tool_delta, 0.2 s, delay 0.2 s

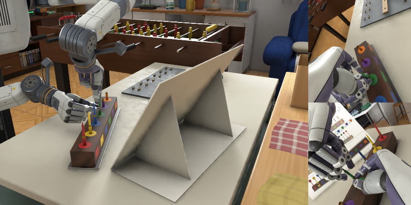R -181 374 825, 94 28 18, 18 0 -98, 0, tips 15 39 125, 16 55 125, 7 44 67, -10 42 59, -21 41 53. L -173 337 826, 0 100 0, 2 0 -100, 5, tips 15 -33 124, 15 -62 125, 6 -44 73, -10 -40 65, -21 -40 59. Base. Camera 448, 0 40 92, 100 0 0

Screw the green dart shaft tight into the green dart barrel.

R500500502500500500509t500491500i499509500m500501502r500498502l501499502 L501500500500500500506t500505500i500497500m499500501r500500501l500500500
